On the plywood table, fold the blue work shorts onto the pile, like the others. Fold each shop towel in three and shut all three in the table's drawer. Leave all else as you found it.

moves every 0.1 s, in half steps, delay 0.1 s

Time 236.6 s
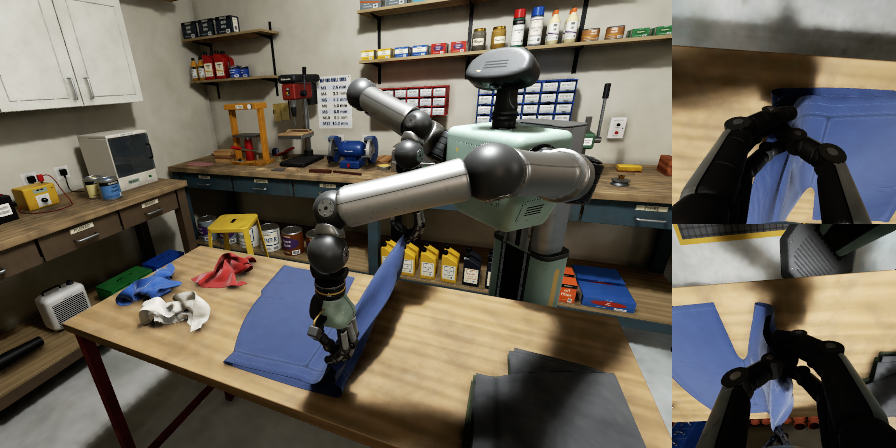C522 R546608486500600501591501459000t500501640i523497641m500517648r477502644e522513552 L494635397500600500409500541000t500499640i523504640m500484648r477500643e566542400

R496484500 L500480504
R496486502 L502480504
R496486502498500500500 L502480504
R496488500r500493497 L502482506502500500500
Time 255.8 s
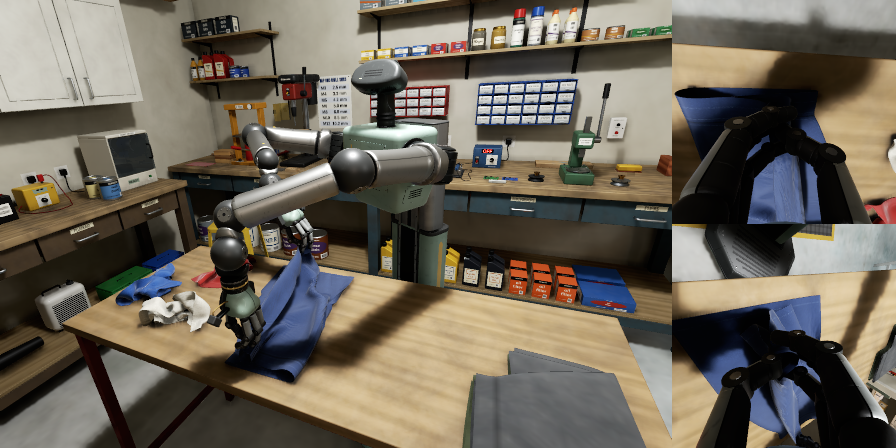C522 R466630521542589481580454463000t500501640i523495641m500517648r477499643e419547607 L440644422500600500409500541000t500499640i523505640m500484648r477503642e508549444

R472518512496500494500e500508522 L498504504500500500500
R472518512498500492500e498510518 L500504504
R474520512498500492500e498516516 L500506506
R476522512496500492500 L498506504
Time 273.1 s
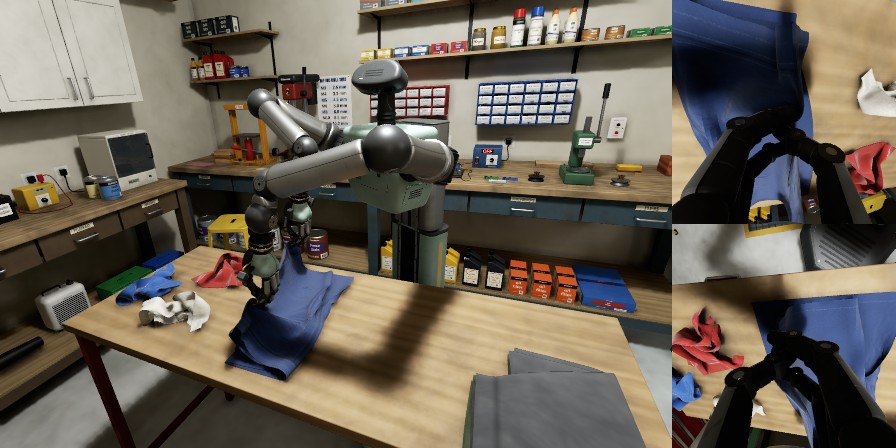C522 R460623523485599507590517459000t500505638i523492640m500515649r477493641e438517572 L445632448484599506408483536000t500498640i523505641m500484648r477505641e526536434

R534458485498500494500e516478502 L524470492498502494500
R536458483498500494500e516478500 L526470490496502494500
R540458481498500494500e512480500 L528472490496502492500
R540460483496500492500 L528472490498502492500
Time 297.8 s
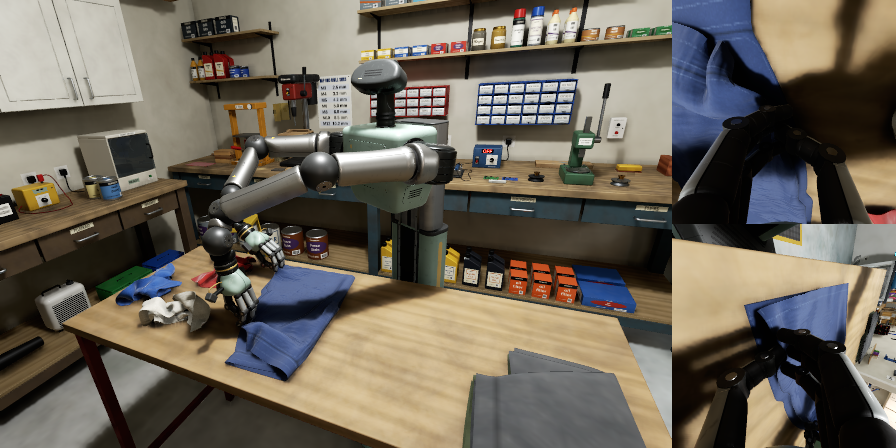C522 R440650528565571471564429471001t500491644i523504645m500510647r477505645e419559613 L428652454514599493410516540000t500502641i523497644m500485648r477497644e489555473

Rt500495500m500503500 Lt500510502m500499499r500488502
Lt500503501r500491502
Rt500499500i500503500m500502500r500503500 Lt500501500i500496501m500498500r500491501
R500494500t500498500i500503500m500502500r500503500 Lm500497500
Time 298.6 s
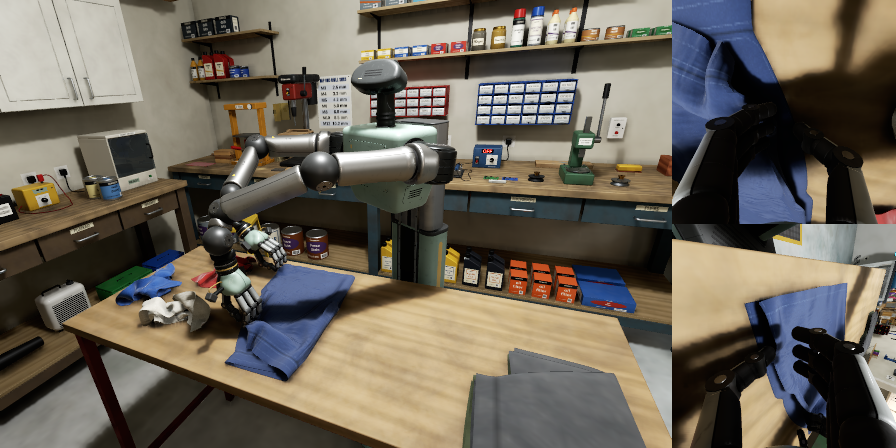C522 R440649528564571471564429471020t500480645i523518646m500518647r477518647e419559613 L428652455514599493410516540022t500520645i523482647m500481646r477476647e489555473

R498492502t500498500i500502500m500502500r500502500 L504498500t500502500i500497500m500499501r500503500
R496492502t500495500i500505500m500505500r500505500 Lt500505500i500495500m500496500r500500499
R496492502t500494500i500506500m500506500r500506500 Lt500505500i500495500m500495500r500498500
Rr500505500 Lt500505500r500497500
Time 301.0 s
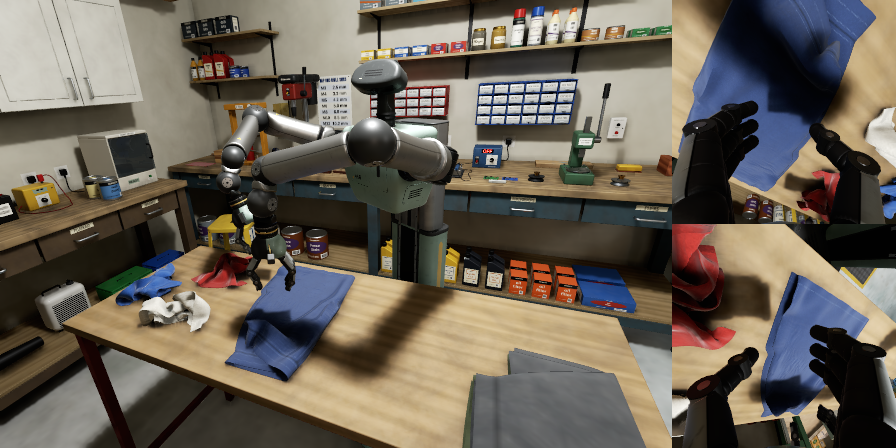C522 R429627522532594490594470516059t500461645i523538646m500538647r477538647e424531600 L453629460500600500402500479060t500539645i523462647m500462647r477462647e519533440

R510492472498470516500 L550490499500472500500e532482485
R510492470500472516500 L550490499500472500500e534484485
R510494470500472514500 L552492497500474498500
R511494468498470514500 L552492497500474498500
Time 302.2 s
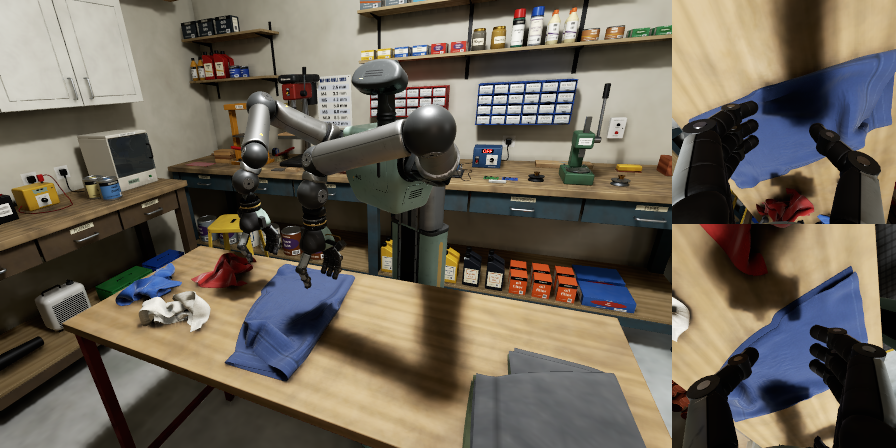C522 R434624501503600500569497572059t500461645i523538646m500538647r477538647e437519571 L484625459499600500431500427060t500539645i523462647m500462647r477462647e546528428

R504496492498488506500 L518494502500490498500
R500498498 L508496504500496500500
L504498504500498500500
R500498502500500500500
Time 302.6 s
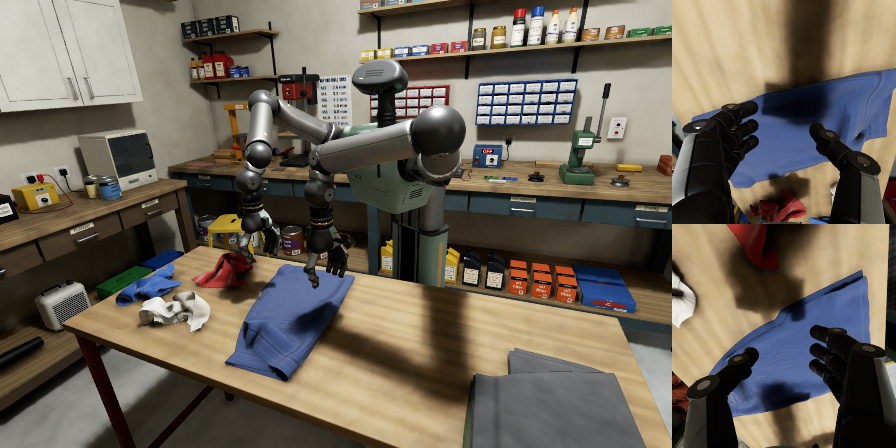C522 R435624499500600500564500577059t500461645i523538646m500538647r477538647e439518568 L488624459500600500436500423060t500539645i523462647m500462647r477462647e549528427

hold
hold
hold
R500500506 L498498504
hold
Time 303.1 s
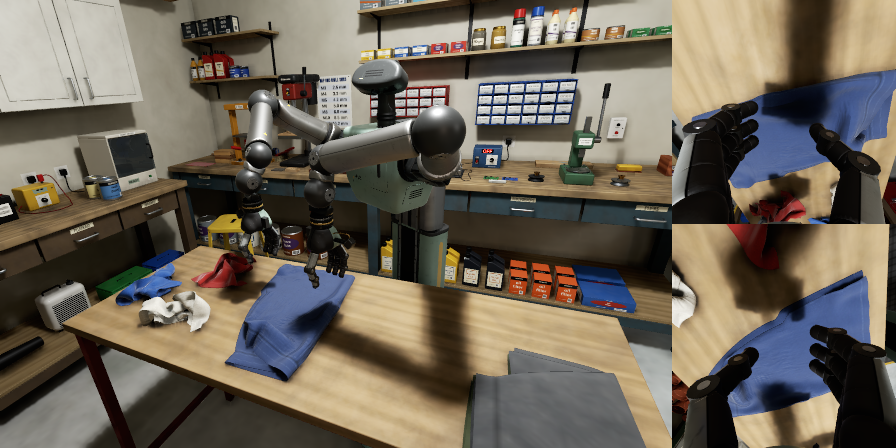C522 R435624499500600500564500577059t500461645i523538646m500538647r477538647e439518568 L488624459500600501436500423060t500539645i523462647m500462647r477462647e549528427

L498498504
L500498504
hold
hold
R502504498500496500500 L500506504500498500500
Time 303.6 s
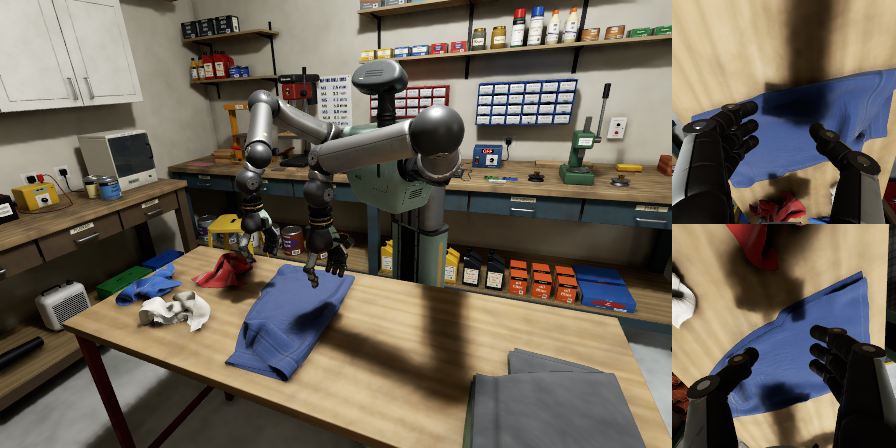C522 R434624499500600500564500577059t500461645i523538646m500538647r477538647e439518568 L487624459500600501436500423060t500539645i523462647m500462647r477462647e549528427

R504514494500494500500 L500514508500494500500
R508524486500490500500e506512472 L498524510500490500500
R510532478500486500500 L496532512500488500500
R512540472500484500500 L496540514498484500500
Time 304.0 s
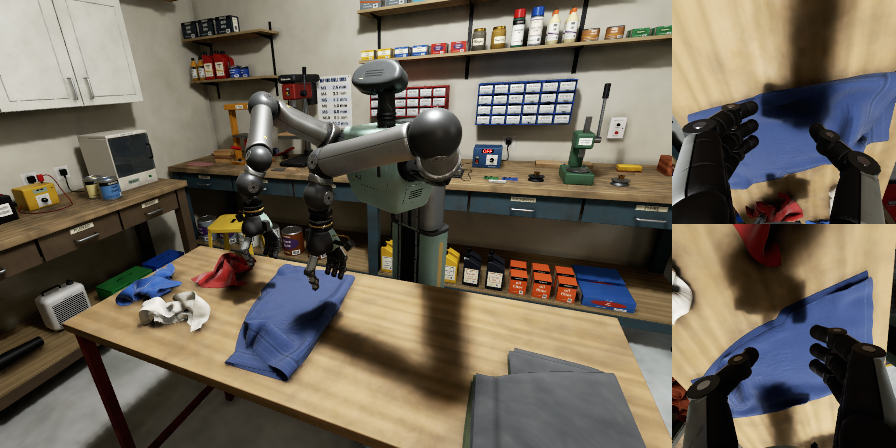C522 R435627498500600500560500580059t500461645i523538646m500538647r477538647e439519565 L487627460500600501440501420060t500539645i523462647m500462647r477462647e547530427

R512546470500484500500 L498544516498482500500
R514548472498482500500e499546462 L498548518500482502500
R512548476498480500500e497550466 L498548518500482502500
R510550482500484500500e500546470 L498548516500484500500
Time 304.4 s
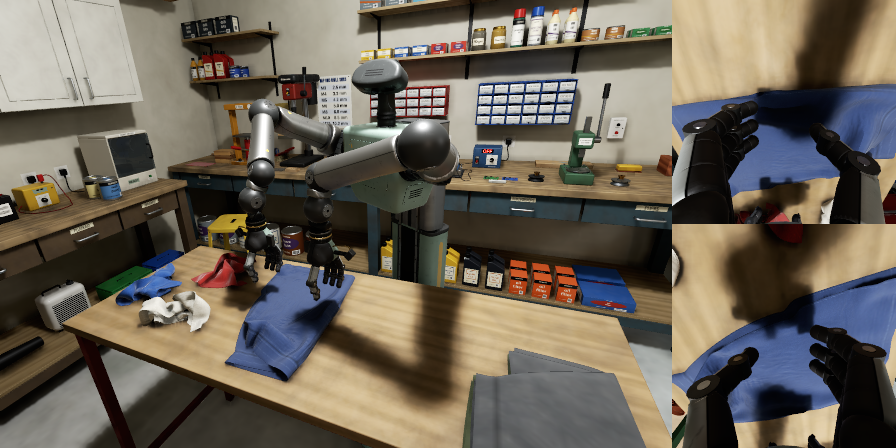C522 R437637491500600500550500587059t500461645i523538646m500538647r477538647e440526557 L486637463500600500450500413060t500539645i523462647m500462647r477462647e542535426

R508550486500488502500 L498548512500488500500
R506548492498492502500e496542482 L498546508
R504542498e488548490 L500540506500498500500
R502532500e490540494 L500530506
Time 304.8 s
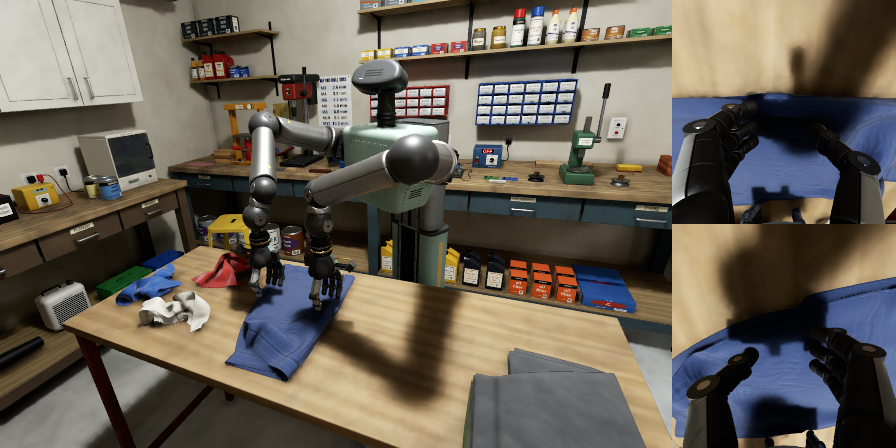C522 R439648487500600500541500591059t500461645i523538646m500538647r477538647e440535551 L486648465500600500458500409060t500539645i523462647m500462647r477462647e537541426

R502520500 L500520506
R502510502
hold
L500498502
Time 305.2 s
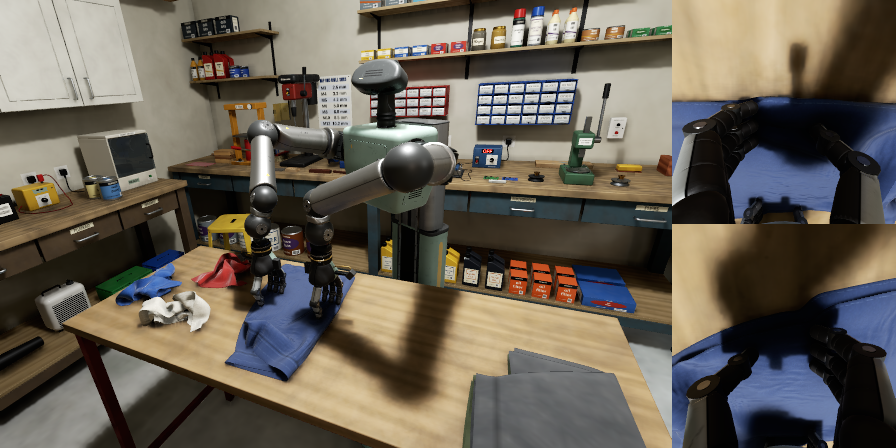C522 R439653487500600500541500591059t500461645i523538646m500538647r477538647e439540551 L486653465500600500458500409060t500539645i523462647m500462647r477462647e535544426

hold
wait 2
R502500504 L502500504
R502502504502500498500 L502502504502500500500
R500504502 L500504502
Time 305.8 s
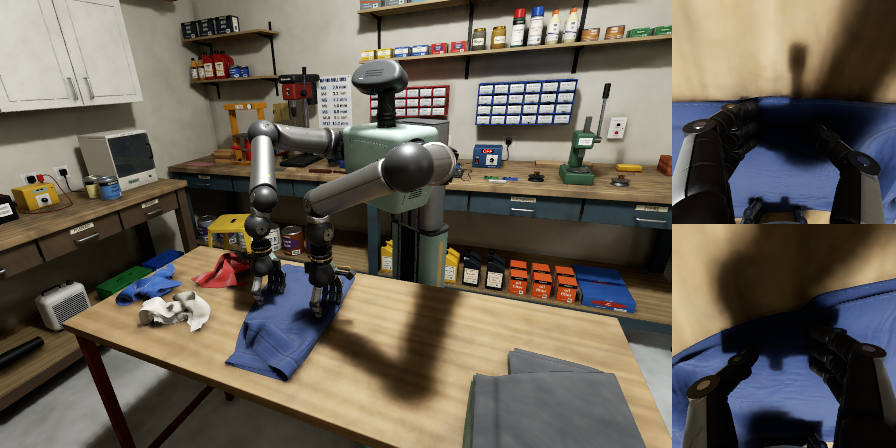C522 R439653487499600500541500591059t500461645i523538646m500538647r477538647e439540551 L486653465500600500458500409060t500539645i523462647m500462647r477462647e535544426

R500506502502500500500 L500506502502500500500
R502506502502500500500 L500506502
L500504502
R500506504 L500504502
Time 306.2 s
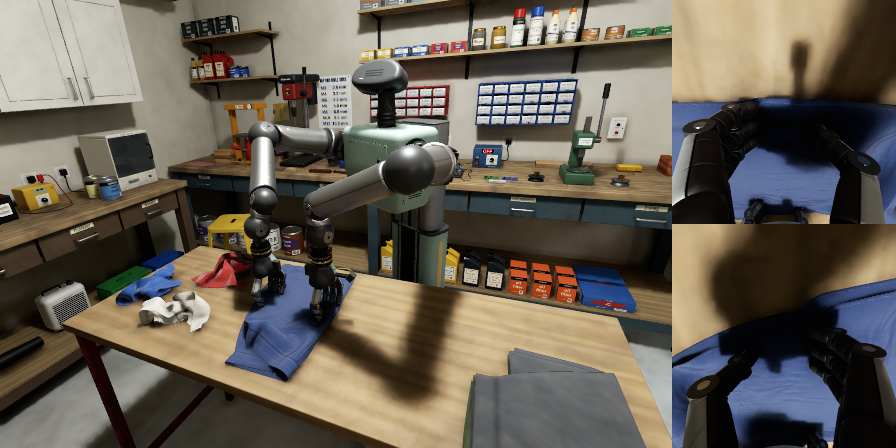C522 R439654487500600502541498591059t500461645i523538646m500538647r477538647e440541550 L486654465500600501458501409060t500539645i523462647m500462647r477462647e536546426

L500504502
L500504502
L500504502
Rt500501500m500499500r500499500 L502504502t500498500i500501500m500501500r500501500
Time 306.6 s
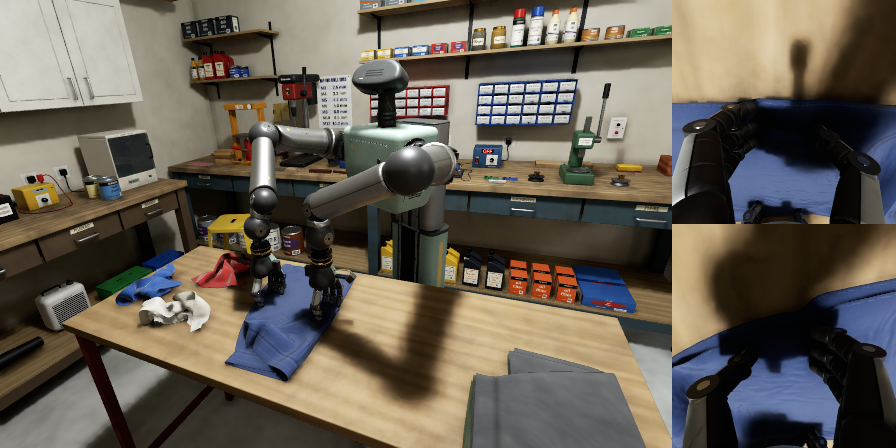C522 R439654487500600502541498591059t500461645i523538646m500538647r477538647e440541550 L486655465500600501458501409060t500539645i523462647m500462647r477462647e535546426

Rt500507500i500496500m500496500r500496500 Lt500492499i500504500m500505500r500504500
Rt500514498i500493499m500493499r500493499 Lt500486498i500507499m500508499r500507499
Rt500517497i500491499m500491499r500491499 L500504502t500485497i500508499m500508499r500508499
Rt500517497i500490499m500490499r500490499 L500504502t500485497i500509499m500509499r500509499
R502504502t500510498 L502504502500500498500t500492499
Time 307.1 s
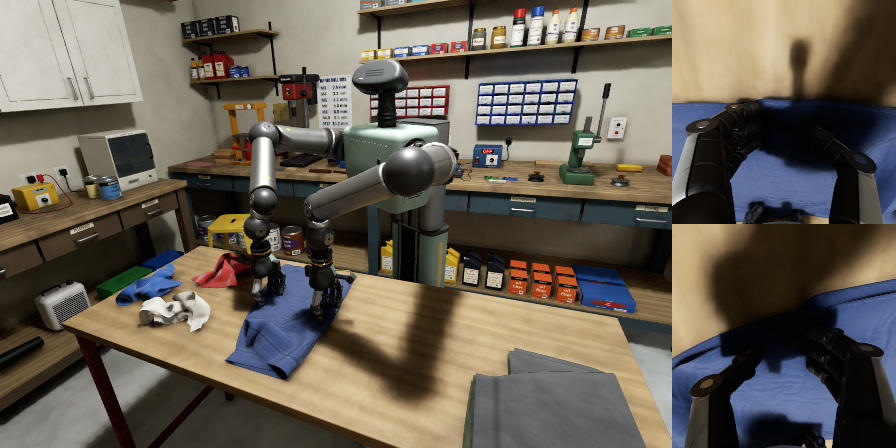C522 R439654487500600502541498591046t500470644i523533646m500533646r477533646e440541550 L486655465500600501458501409045t500530644i523468646m500467646r477467646e535546426

R502504502t500504500m500494500r500494500 Lt500497500
Ri500496500 Lt500500501i500503500m500504500r500504500
Rt500499502i500498501 Lt500501501
Rt500498502 L502504502t500502501
R500506500 Lt500502501r500501500
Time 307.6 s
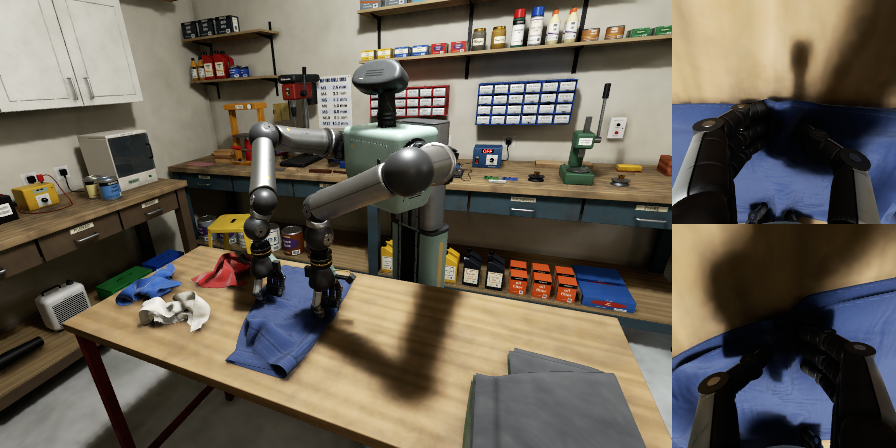C522 R439654487501600502541498591031t500477643i523526646m500526646r477526646e440542549 L486655465501600502458502409034t500524643i523474646m500473646r477473646e535546426

Rt500498501m500499501 L500506500t500502501m500501501r500501501
Rt500497501m500500501r500500501 Lt500502501i500499500m500500501r500500501
R502506500t500494501i500502500m500502500r500502500 Lt500505502i500497501m500498501r500498501
Rt500491501i500505500m500505500r500505500 Lt500508501i500495500m500495500r500495500
Rt500490501i500506500m500506500r500506500 L502504500t500508501i500495500r500495500
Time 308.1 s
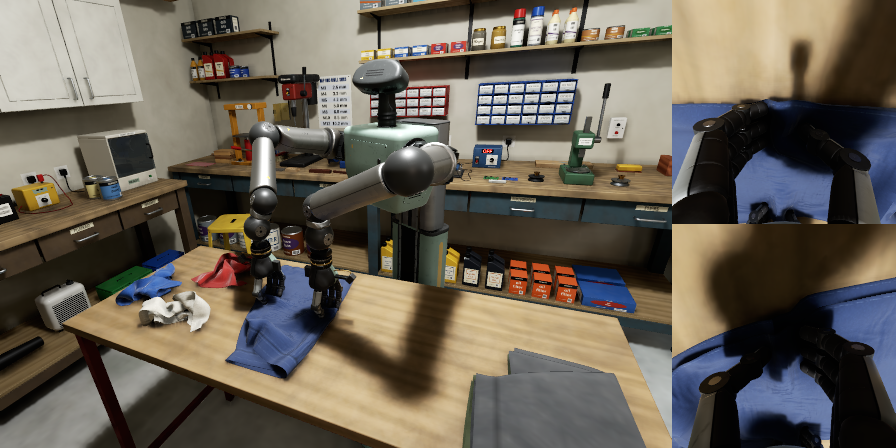C522 R439654487500600502541498591032t500476644i523526646m500526646r477526646e440542549 L486655465501600502458502409035t500525644i523473646m500473646r477473646e535547426

R502504502t500490501i500506501m500506501r500506501 Lt500509501i500495500m500495500r500495500
Rt500491501i500505501r500505501 Lt500508501i500497501m500495501r500495501
Rt500492501m500504501r500504501 Lt500508501i500499500
Rt500493501 Lt500507501r500496501
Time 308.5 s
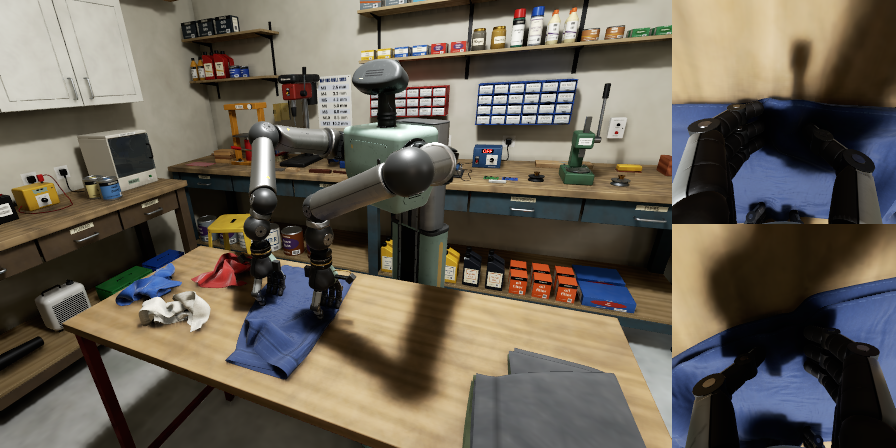C522 R439654487500600502541498591045t500468644i523531646m500531646r477531646e440541549 L486655465500600502458502409044t500531644i523468646m500469646r477469646e535546426

Rt500501500i500499500m500499500r500499500 Lt500501501m500499501r500499501
Rt500510498i500495499m500495499r500495499 Lt500493499i500503500m500503500r500503500
Rt500517497i500492499m500491499r500492499 Lt500486497i500506499m500506499r500506499
Rt500518496i500491498m500491498r500491498 Lt500482495i500509498m500509498r500509498
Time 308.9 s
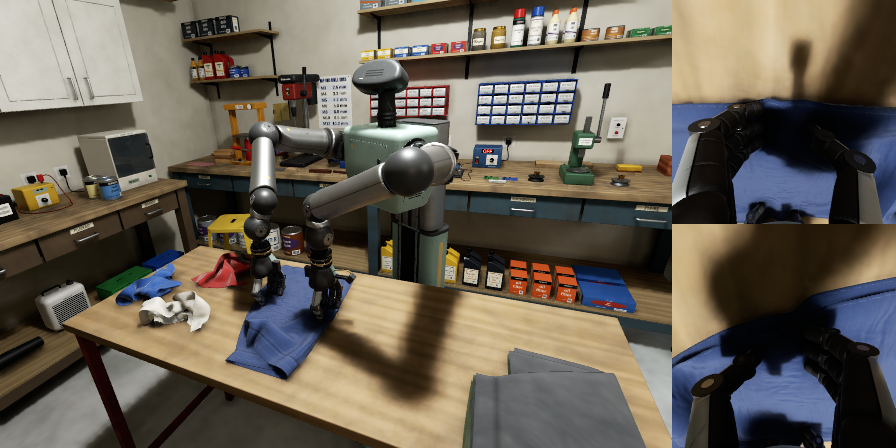C522 R439654487500600502541498591042t500470644i523530646m500530646r477530646e440541549 L486655465500600502458502409044t500531644i523469646m500469646r477469646e535546426

R500506502t500515497i500491499m500491499r500491499 Lt500484496i500509499m500509499r500509499
Rt500507498 Lt500490498m500507499r500507499
Rt500501500 L500504502t500497500m500504500r500504500
Rt500498502i500498501m500497501r500498501 Lt500501502
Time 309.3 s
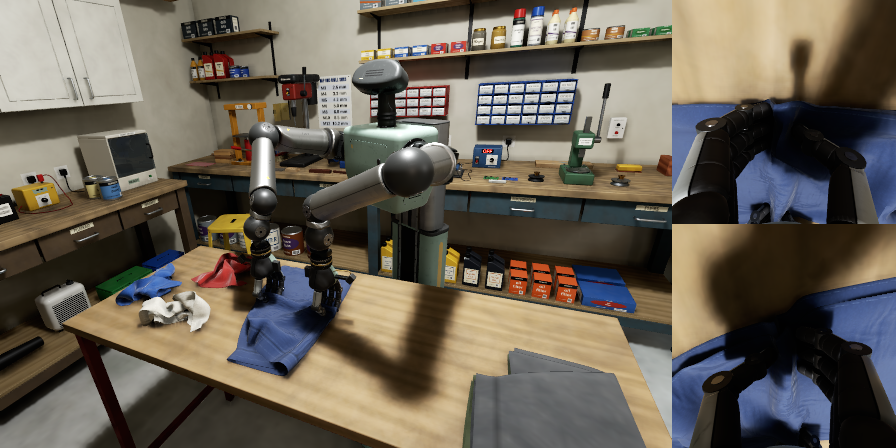C522 R439655487501600502541498591021t500483641i523522645m500522645r477521645e440542549 L486656465501600502458502409022t500516641i523478645m500477645r477477645e535547426

Rt500497502m500499501 Lt500503502i500501501m500501501r500502501
R502506500t500497502i500500501r500500501 Lt500503502r500501501
Rt500497502 L500506500t500503502i500500501m500500501r500500501
Rt500495502i500502501m500502501r500502501 Lt500505502i500498500m500498501r500498501
R502506500t500492502i500504501m500504501r500504501 Lt500508502i500496500m500497501r500497501
Rt500492502i500505501m500504501r500505501 L502506500t500508502m500496501r500496501
